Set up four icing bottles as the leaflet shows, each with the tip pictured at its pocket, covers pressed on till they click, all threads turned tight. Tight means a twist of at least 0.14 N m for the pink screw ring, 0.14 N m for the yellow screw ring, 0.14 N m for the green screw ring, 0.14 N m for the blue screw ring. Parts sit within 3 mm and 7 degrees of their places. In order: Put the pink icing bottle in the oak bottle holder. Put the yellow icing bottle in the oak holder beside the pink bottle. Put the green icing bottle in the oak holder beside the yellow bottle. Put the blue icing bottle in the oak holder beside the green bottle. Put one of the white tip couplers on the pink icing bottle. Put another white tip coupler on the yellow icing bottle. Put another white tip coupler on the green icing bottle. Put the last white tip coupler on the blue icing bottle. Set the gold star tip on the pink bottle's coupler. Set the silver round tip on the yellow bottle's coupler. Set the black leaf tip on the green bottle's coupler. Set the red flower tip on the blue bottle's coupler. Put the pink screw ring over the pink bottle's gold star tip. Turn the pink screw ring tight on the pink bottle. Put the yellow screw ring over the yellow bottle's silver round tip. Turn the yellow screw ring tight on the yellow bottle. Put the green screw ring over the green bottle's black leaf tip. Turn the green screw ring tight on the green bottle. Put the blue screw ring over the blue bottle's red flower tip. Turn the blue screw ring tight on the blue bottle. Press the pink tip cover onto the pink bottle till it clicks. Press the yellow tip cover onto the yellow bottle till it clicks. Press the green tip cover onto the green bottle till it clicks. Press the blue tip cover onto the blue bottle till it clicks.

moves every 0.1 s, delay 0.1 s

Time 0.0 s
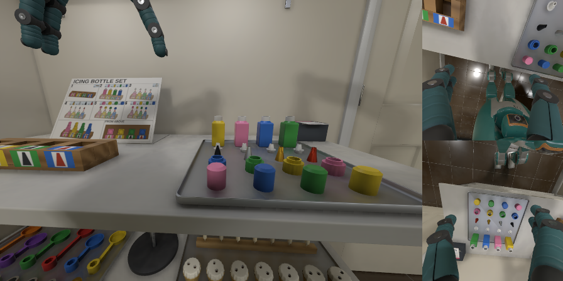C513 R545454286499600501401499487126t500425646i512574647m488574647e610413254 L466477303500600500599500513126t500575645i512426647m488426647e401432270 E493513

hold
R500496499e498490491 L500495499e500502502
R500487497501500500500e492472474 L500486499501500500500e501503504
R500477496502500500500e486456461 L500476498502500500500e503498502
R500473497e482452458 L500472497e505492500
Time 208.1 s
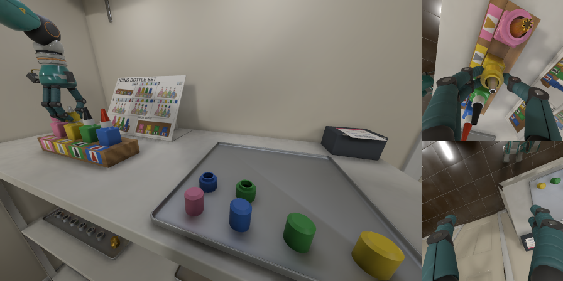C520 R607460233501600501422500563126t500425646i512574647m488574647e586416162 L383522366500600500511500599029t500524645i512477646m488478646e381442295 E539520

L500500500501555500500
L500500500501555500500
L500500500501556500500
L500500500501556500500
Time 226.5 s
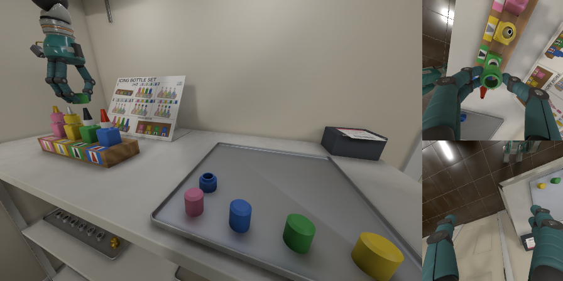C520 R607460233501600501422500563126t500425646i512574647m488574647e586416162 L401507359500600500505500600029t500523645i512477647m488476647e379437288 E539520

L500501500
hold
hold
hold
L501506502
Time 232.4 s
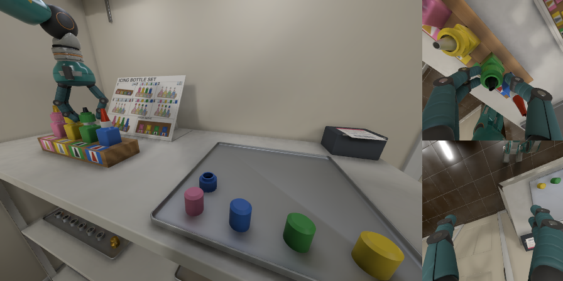C520 R607460233501600501422500563126t500425646i512574647m488574647e586416162 L402521360500600500589500546039t500529645i512473646m488472646e380441291 E539520

L500500501500445500500
L500500500500446500500
L500500500499446500500e500500500
L500500500499446500500
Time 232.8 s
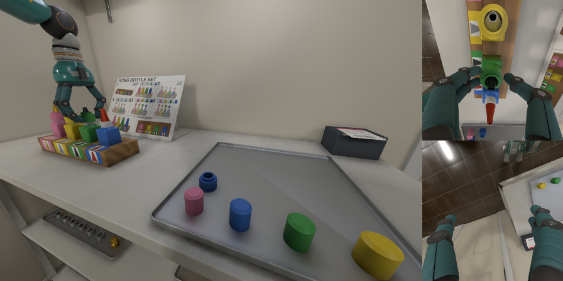C520 R607460233501600501422500563126t500425646i512574647m488574647e586416162 L402521360500600500528500596039t500529645i512473646m488472646e380439291 E539520

L499500500499446500500
L499500500499445500500
L500500501500446500500
L500500500500446500500e500499499
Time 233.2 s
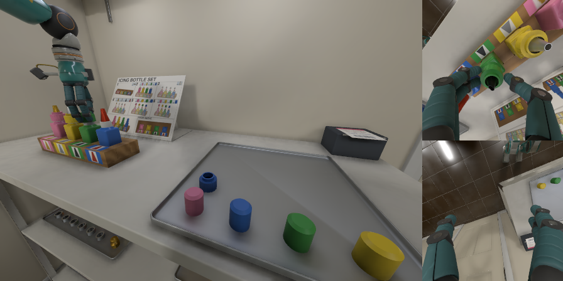C520 R607460233501600501422500563126t500425646i512574647m488574647e586416162 L402521360500600500449500586039t500529645i512473646m488472646e381439292 E539520

L500500499500446499500
L499500500499446499500
L499500500499446500500
L500500500499445500500
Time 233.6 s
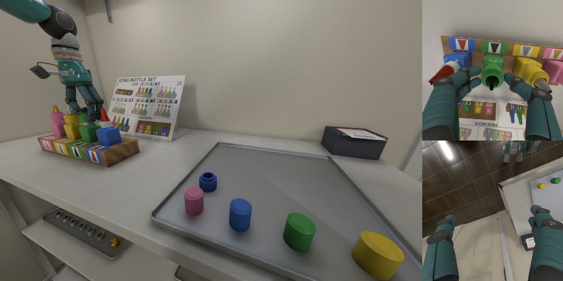C520 R607460233501600501422500563126t500425646i512574647m488574647e586416162 L401521360501600500402501522039t500529645i512473646m488472646e381438292 E539520

L500500499499447500500e500499499
L500500499500454500500
L500500500500462500500t500496500i500504500m500504500
L500500500500475500500t500495500
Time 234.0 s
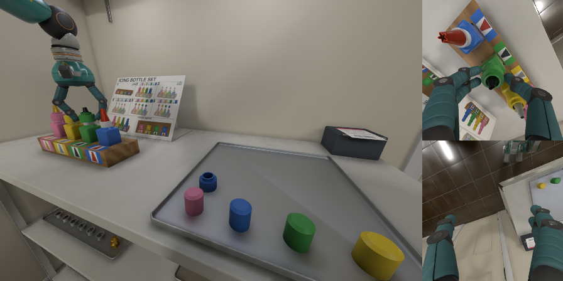C520 R607460233501600501422500563126t500425646i512574647m488574647e586416162 L401521359500600500415500448039t500529645i512473646m488472646e381437291 E539520

L501500500500488500500t500495500i500504500m500504500
L501500500500495500500t500501500i500504500m500504500
Lt500501500i500499500m500504500
Lm500504500
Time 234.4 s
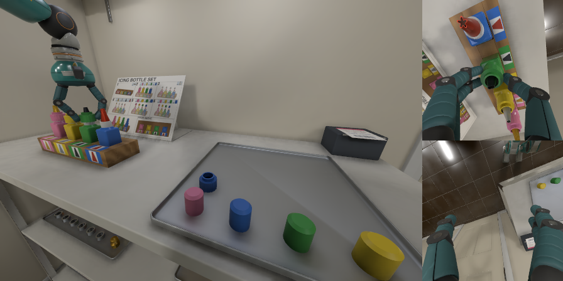C520 R607460233501600501422500563126t500425646i512574647m488574647e586416162 L401521359500600500430500428032t500525646i512476647m488476646e382437292 E539520

L500500500500502499500i500499500m500504500
L500500500500513500500m500501500
L500500500500526500500t500493498i500505499m500503499
L500501500500538500500t500489497i500508498m500506498
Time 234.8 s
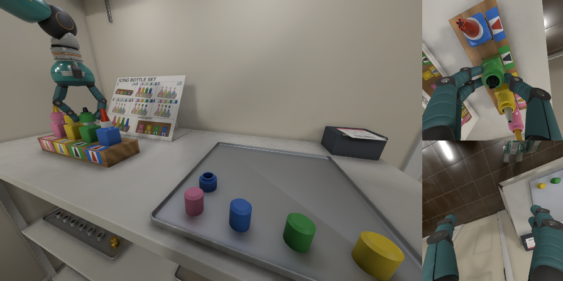C520 R607460233501600501422500563126t500425646i512574647m488574647e586416162 L401521359500600500425500434033t500527646i512475647m488479647e382437291 E539520

L500501500500547500500t500487496i500509497m500508497
L500500501501551500500t500489497i500508498e497505500
L500500501501552500500m500509497
L500500500501552500500t500487496i500509498m500510497
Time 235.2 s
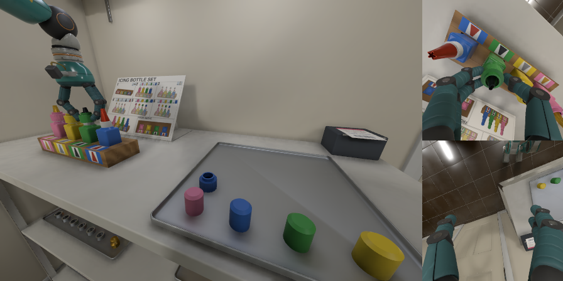C520 R607460233501600501422500563126t500425646i512574647m488574647e586416162 L401521360500600500400500493029t500525645i512477646m488479646e381438292 E539520

L500500500501552501500t500485496i500510498m500511497
L500500500501552501500t500484495i500511497m500512496
L500500500500552500500i500512497
L500500500500552500500m500513496
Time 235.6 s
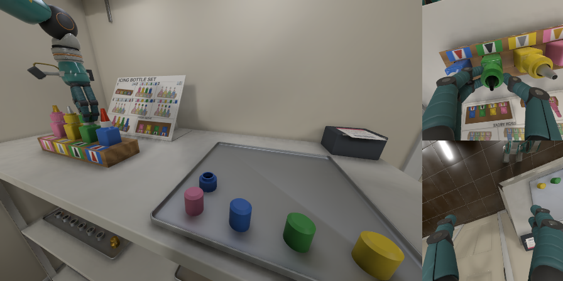C520 R607460233501600501422500563126t500425646i512574647m488574647e586416162 L401521360500600500425500566029t500524645i512477646m488479646e381439292 E539520

L500500500501552500500
L500500500501552500500t500490497i500508498m500509498
L500500500501552500500t500488496i500509497m500510497e497504500
L500500501501552500500t500489496
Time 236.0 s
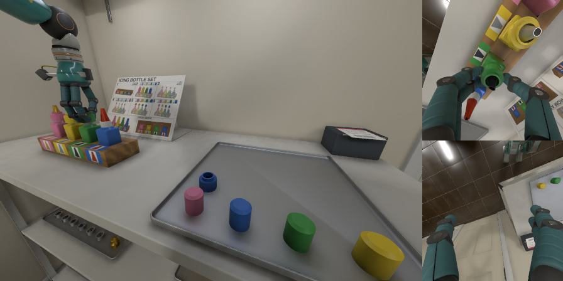C520 R607460233501600501422500563126t500425646i512574647m488574647e586416162 L402521360500600499493501600029t500524645i512477646m488479646e381439292 E539520

L500501501501552500500t500487496i500510497m500511497
L501501500501552500500t500489497i500509498m500510497
L501500500501552500500t500487496i500510498m500511497
L500501500501552500500t500485495i500511497m500512496
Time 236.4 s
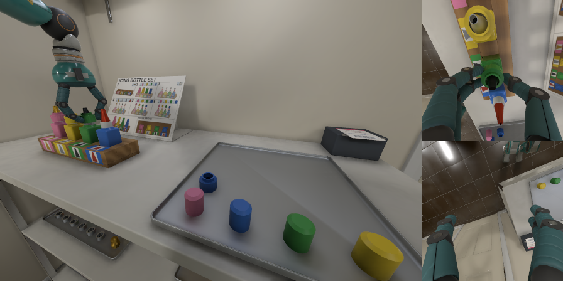C520 R607460233501600501422500563126t500425646i512574647m488574647e586416162 L402522360500600499565500576029t500524645i512477646m488479646e380441292 E539520

L500501500501552500500i500512497m500513496
L500500500501552500500
L500501500501552500500
L500501500501552500500e497504499
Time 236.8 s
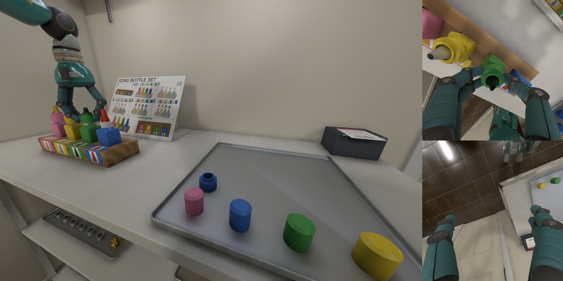C520 R607460233501600501422500563126t500425646i512574647m488574647e586416162 L402522359500600500600500508028t500524645i512478646m488480646e380441292 E539520

L500501500501552500500
L501501500500552500500
L500501500500552500500
L500500500500552500500t500487496i500510497m500510497
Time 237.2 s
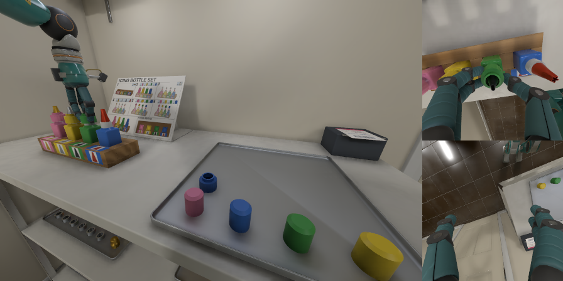C520 R607460233501600501422500563126t500425646i512574647m488574647e586416162 L402522359500600500577500436028t500524645i512478646m488480646e379442291 E539520

L500500500500551500500t500485495i500511496m500512496
L500501500500543500500
L500501500500533500500t500487496i500510497m500511497
L500500500500519500500t500489496i500508497m500509497
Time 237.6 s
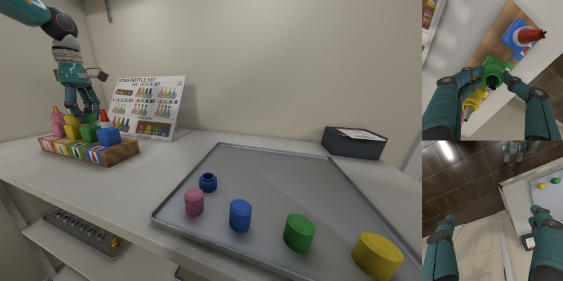C520 R607460233501600501422500563126t500425646i512574647m488574647e586416162 L401522359500600500515500401028t500524645i512478646m488480646e379442291 E539520

Lt500487496i500509498m500510497
Lt500489497i500508498m500509498
hold
Lt500492497i500506498m500507498
Lt500497499i500502499m500502499
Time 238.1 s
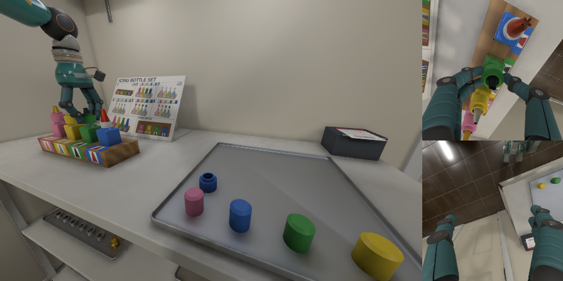C520 R607460233501600501422500563126t500425646i512574647m488574647e586416162 L401522359500600500498500400029t500525645i512478646m488479646e379442291 E539520

Lt500501500i500499500m500499500
L500500500500498499500t500502500i500498500m500498500
L500500500500494499500t500503500i500497500m500497500
L500500500500482500500t500503500i500497500m500497500
L501500500500469500500m500497500
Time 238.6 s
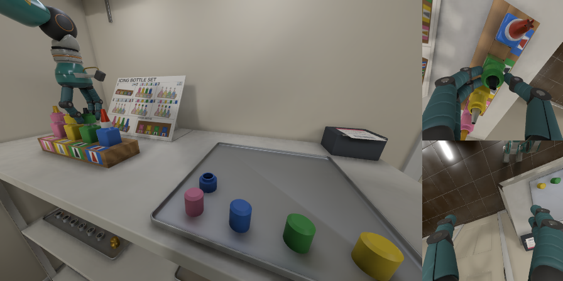C520 R607460233501600501422500563126t500425646i512574647m488574647e586416162 L401522359500600500506500400035t500528646i512475646m488477646e379442291 E539520

L501500500500457500500t500501500i500498500m500496500e499502500
L501500500499450500500
L500500500499447500500
L500500500499446500500i500499500
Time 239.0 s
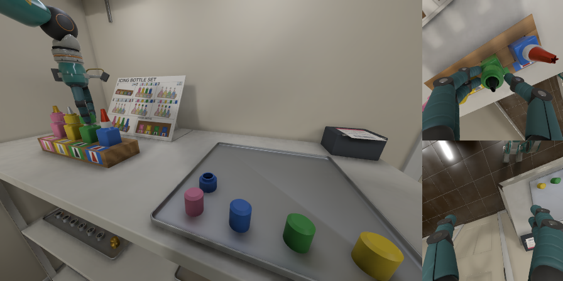C520 R607460233501600501422500563126t500425646i512574647m488574647e586416162 L402522359500600500566500425039t500529646i512473646m488473646e379442291 E539520

L500500500500445500500m500499500
L501500501500446500500
L500500500499446500500
L500500500499446500500
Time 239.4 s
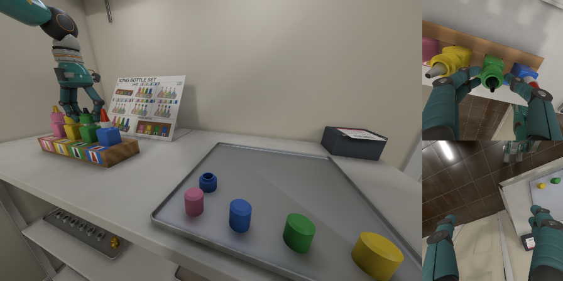C520 R607460233501600501422500563126t500425646i512574647m488574647e586416162 L402522359500600500600500496040t500529646i512472646m488472646e379441291 E539520

L500500501500445500500e500501500
L500500501500446500500
L500500500499446499500
L500500500499446500500
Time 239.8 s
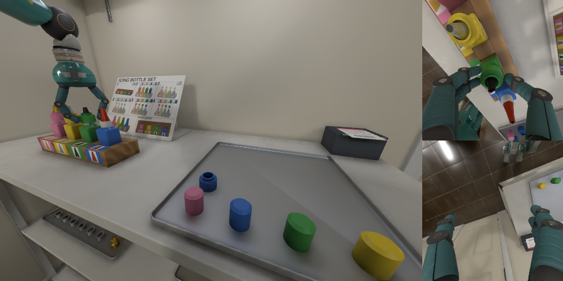C520 R607460233501600501422500563126t500425646i512574647m488574647e586416162 L402522360500600500571500570040t500529646i512472646m488472646e380440292 E539520

L500500501499446500500
L500500500500446500500
L499500500500446500500e499500499
L499500500499446500500
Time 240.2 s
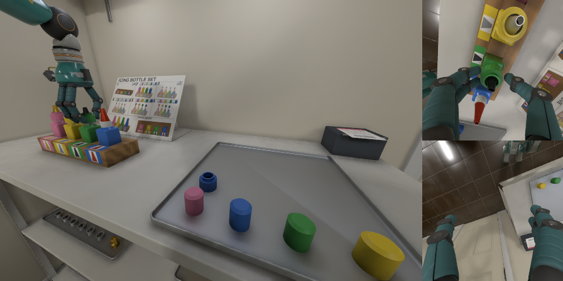C520 R607460233501600501422500563126t500425646i512574647m488574647e586416162 L402522360500600500498500600040t500529646i512472646m488472646e380439292 E539520

L500500501499445500500
L500501500499445500500
L500500500500446500500
L499500500500446500500
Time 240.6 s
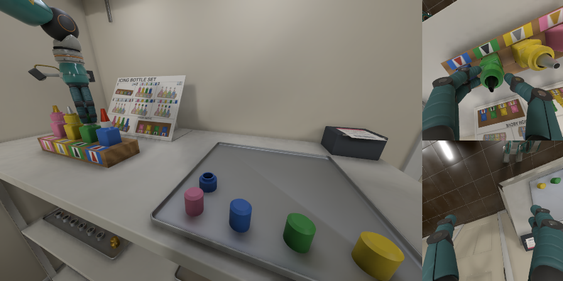C520 R607460233501600501422500563126t500425646i512574647m488574647e586416162 L402522360500600500425500566040t500529646i512472646m488472646e381439292 E539520

L500500500500446499500
L500500499499446499500e499500499
L500499499499446500500
L500500500499447500500
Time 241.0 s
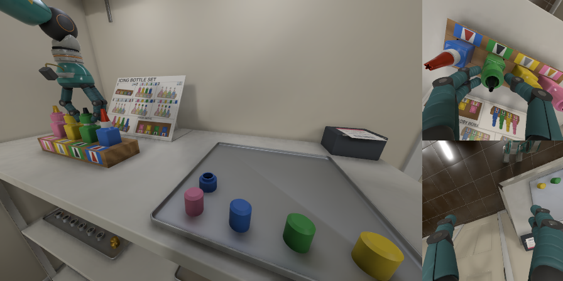C520 R607460233501600501422500563126t500425646i512574647m488574647e586416162 L402522360501600500400501491040t500529646i512472646m488472646e381438292 E539520

L499501500499453500500
L500500500500462500500t500496500i500503500m500504500
L500499500500475500500t500495500i500504500m500505500
L500499500500488500500t500495500
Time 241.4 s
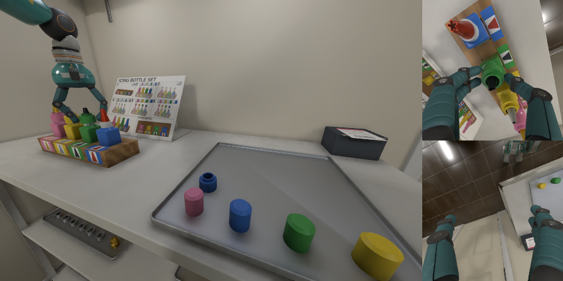C520 R607460233501600501422500563126t500425646i512574647m488574647e586416162 L401522359500600500425500433037t500528646i512473646m488473646e382438292 E539520

L500500500500495500500t500499500i500504500m500505500
L500500500500498500500t500501500i500499500m500505500
hold
L500500500500502500500t500495499i500502500m500501500
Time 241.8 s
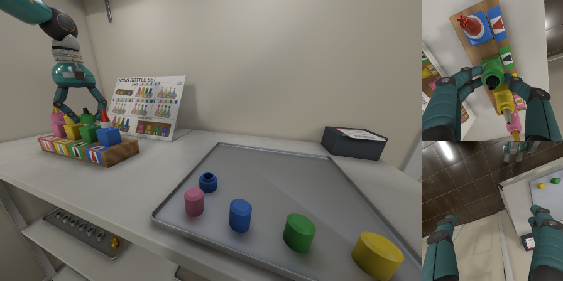C520 R607460233501600501422500563126t500425646i512574647m488574647e586416162 L401522360500600500431500428033t500527646i512475646m488478647e382437292 E539520

L500501500500513500500t500488496i500507498m500505498
L500501500500526500500t500485496i500510498m500507498
L500500500500539500500t500489497i500507498m500507498
L500500500501547500500t500489497i500508498m500508498
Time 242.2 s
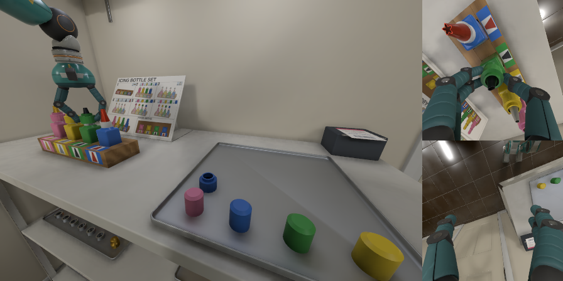C520 R607460233501600501422500563126t500425646i512574647m488574647e586416162 L401522360500600500414500449030t500524645i512476646m488478647e382438292 E539520

L500500500501551500500m500508497e497505499
L500500500501552500500
L501500501500552500500
L500500500500552501500t500488496i500510497m500509497
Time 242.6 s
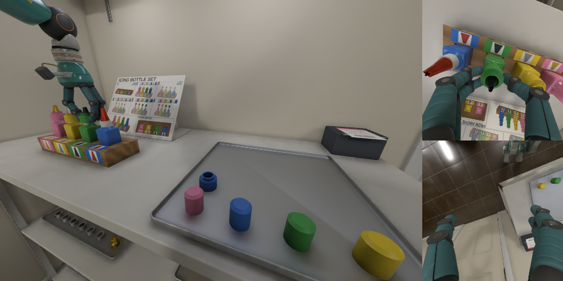C520 R607459234501600501423500563126t500425646i512574647m488574647e586416163 L402521361501600500403501523029t500524645i512476646m488478646e381438293 E539520

L501500500501552501500t500486495i500511497m500511497
L501500500501552500500t500485495i500512497
L500500500501552500500
L500500500501552500500
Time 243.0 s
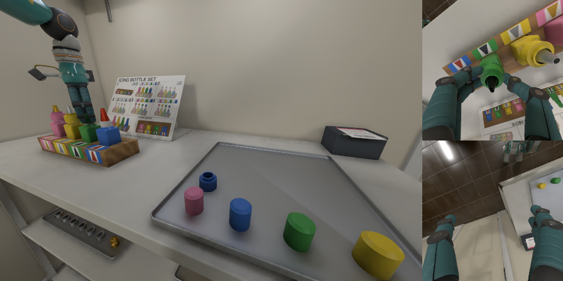C520 R607459233501600501423500563126t500425646i512574647m488574647e586416163 L402521361500600500447500585029t500524645i512477646m488479646e381439293 E539520

L500500500501552500500m500512496
L500500500501552500500t500487496i500510497m500510497
L500500501501552501500t500486495i500511497m500511496e497504500
L500500501501552501500t500485495i500512497m500512496
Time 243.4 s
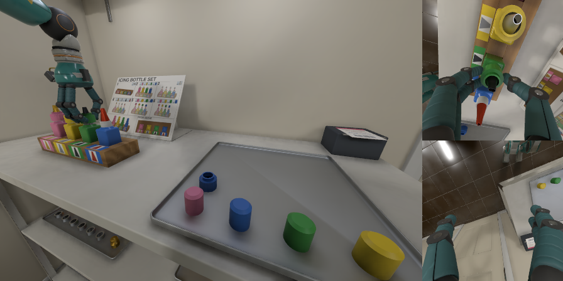C520 R607459233501600501423500563126t500425646i512574647m488574647e586416163 L402521361500600500522500598029t500524645i512476646m488478646e381439293 E539520

L501500500501552500500
L500501500500552500500
L500500500501552500500
L500500500501552500500
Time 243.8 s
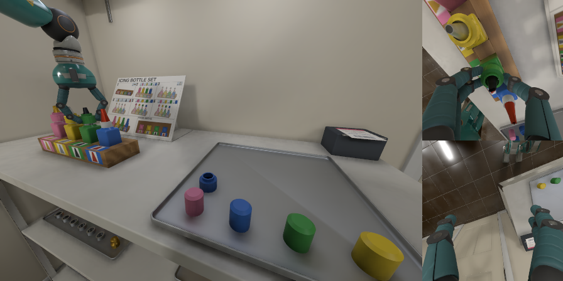C520 R607460233501600501422500563126t500425646i512574647m488574647e586416162 L402522360500600499584500554029t500524645i512477646m488479646e380441292 E539520

L500501500501552500500
L500501500500552500500
L500500500500552500500
L500501500501552500500e498504499
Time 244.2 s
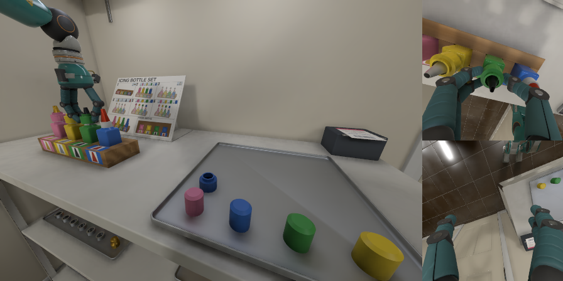C520 R607460233501600501422500563126t500425646i512574647m488574647e586416162 L402522359500600500598500479029t500524645i512477646m488479646e380441292 E539520

L500501500501552500500
L500500500500552500500
L499500500500552500500
L500501500501551500500
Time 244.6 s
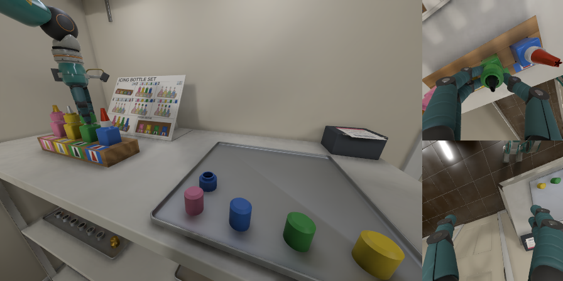C520 R607459234501600501423500563126t500425646i512574647m488574647e586416163 L402521360500600500554500416029t500524645i512477646m488479646e379441292 E539520

L500500500501543500500
L500500500500533500500
L500500500500518500500
L501500500500506500500
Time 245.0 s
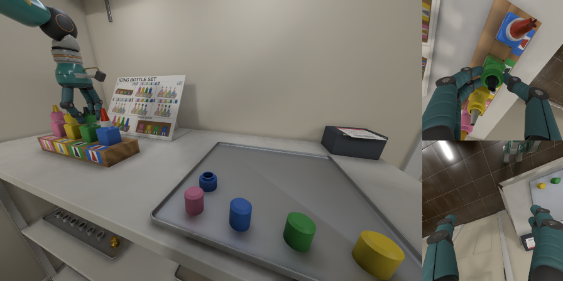C520 R607459234501600501423500563126t500425646i512574647m488574647e586416163 L402522360500600500500500400029t500524645i512477646m488479646e379441292 E539520

hold
hold
Lt500489496i500509497m500509497
L500500500500499500500t500496499i500503499m500503499
L500500500500498500500t500501500i500499500m500499500
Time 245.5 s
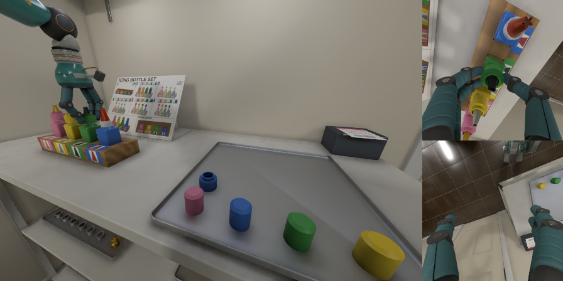C520 R607459233501600501423500563126t500425646i512574647m488574647e586416163 L402522360500600500498500400029t500524645i512477646m488479646e379441292 E539520

L500500500500494500500t500502500i500498500m500498500
L500500500500482500500t500503500i500497500m500497500
L501500500500469500500i500497500m500497500
L501501500499457500500t500502500i500498500e499502501
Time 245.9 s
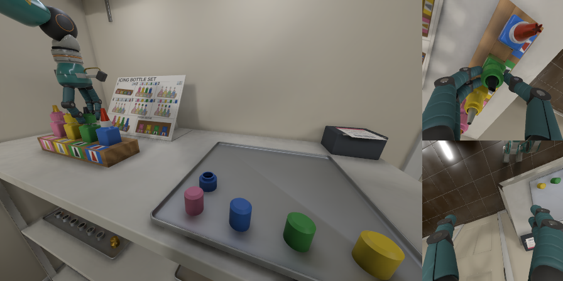C520 R607459233501600501423500563126t500425646i512574647m488574647e586416163 L402522360500600500517500401035t500527645i512474646m488476646e379441292 E539520

L500500500499450499500
L500500501500447500500m500498500
L500501500499446500500
L501500500499445500500m500498500
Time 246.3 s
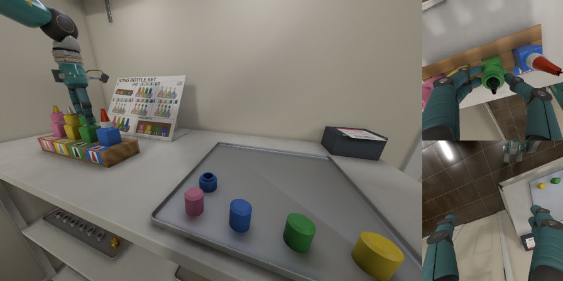C520 R607460233501600501422500563126t500425646i512574647m488574647e586416162 L402523359500600500580500440038t500529645i512473646m488474646e379442291 E539520

L500499500500445500500i500499500
L500500500500446500500
L500500500499446500500
L500500501499446500500e500502501
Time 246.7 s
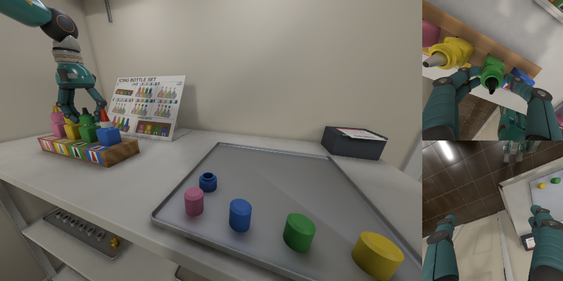C520 R607460233501600501422500563126t500425646i512574647m488574647e586416162 L402522359500600500599500517039t500529645i512472646m488472646e380441291 E539520

L500500501500446500500
L500500501500446500500
L500500500499446500500
L500500500499446499500
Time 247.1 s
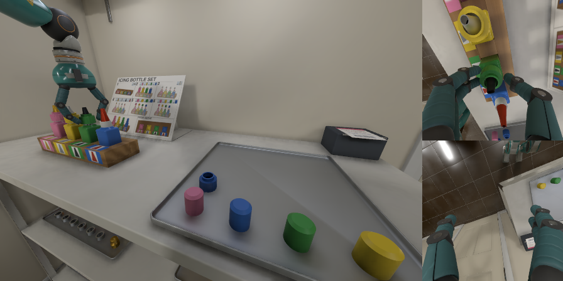C520 R607460233501600501422500563126t500425646i512574647m488574647e586416162 L402522360500600500555500583039t500529645i512472646m488472646e380440292 E539520

L500500500500446499500
L499500501500446500500e499501500
L499500500499446500500
L500500500499446500500
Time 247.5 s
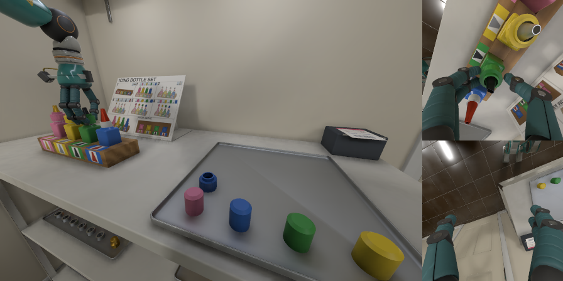C520 R607460233501600501422500563126t500425646i512574647m488574647e586416162 L402522360500600500478500597039t500529645i512472646m488472646e380440292 E539520

L500500500499445500500
L500500500499445500500
L499500500499446500500
L499500500500446500500
